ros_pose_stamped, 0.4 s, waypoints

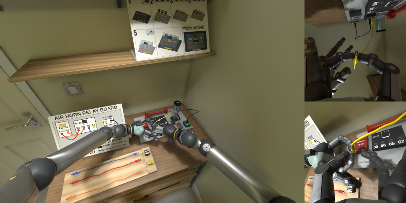R 621 -145 181, 80 46 -40, 26 -85 -46, 24, tips 0 -21 144, 23 102 129, 0 20 147, -23 102 129. L 646 -118 151, 24 -93 -28, 96 17 23, 4, tips 0 13 129, 23 -88 141, 0 -8 131, -23 -78 145. Base. Camera 139 -17 791, 75 -14 -64, -18 -98 0
right_pose: {position: {x: 0.6211, y: -0.1451, z: 0.1806}, orientation: {x: -0.835, y: 0.000, z: -0.477, w: 0.275}}
right_gripper: {position: 0.0235}
right_thumb: {thumb_x: 0.0000, thumb_y: -0.0212, thumb_z: 0.1445}
right_index: {index_x: 0.0230, index_y: 0.1023, index_z: 0.1293}
right_middle: {middle_x: 0.0000, middle_y: 0.0200, middle_z: 0.1465}
right_ring: {ring_x: -0.0230, ring_y: 0.1021, ring_z: 0.1295}
left_pose: {position: {x: 0.6460, y: -0.1182, z: 0.1507}, orientation: {x: 0.564, y: 0.568, z: -0.308, w: 0.513}}
left_gripper: {position: 0.0038}
left_thumb: {thumb_x: 0.0000, thumb_y: 0.0134, thumb_z: 0.1288}
left_index: {index_x: 0.0230, index_y: -0.0882, index_z: 0.1406}
left_middle: {middle_x: 0.0000, middle_y: -0.0081, middle_z: 0.1312}
left_ring: {ring_x: -0.0230, ring_y: -0.0778, ring_z: 0.1453}
base: {forward: 0.0000, left: 0.0000, turn_left: 0.000}

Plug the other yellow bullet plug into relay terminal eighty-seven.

right_pose: {position: {x: 0.6211, y: -0.1451, z: 0.1786}, orientation: {x: -0.835, y: 0.000, z: -0.476, w: 0.274}}
right_gripper: {position: 0.0232}
right_thumb: {thumb_x: 0.0000, thumb_y: -0.0213, thumb_z: 0.1444}
right_index: {index_x: 0.0230, index_y: 0.1023, index_z: 0.1300}
right_middle: {middle_x: 0.0000, middle_y: 0.0196, middle_z: 0.1465}
right_ring: {ring_x: -0.0230, ring_y: 0.1015, ring_z: 0.1292}
left_pose: {position: {x: 0.6479, y: -0.1186, z: 0.1507}, orientation: {x: 0.564, y: 0.568, z: -0.308, w: 0.513}}
left_gripper: {position: 0.0000}
left_thumb: {thumb_x: 0.0000, thumb_y: 0.0091, thumb_z: 0.1259}
left_index: {index_x: 0.0230, index_y: -0.0888, index_z: 0.1401}
left_middle: {middle_x: 0.0000, middle_y: -0.0012, middle_z: 0.1272}
left_ring: {ring_x: -0.0230, ring_y: -0.0769, ring_z: 0.1453}
base: {forward: 0.0001, left: -0.0002, turn_left: -0.001}
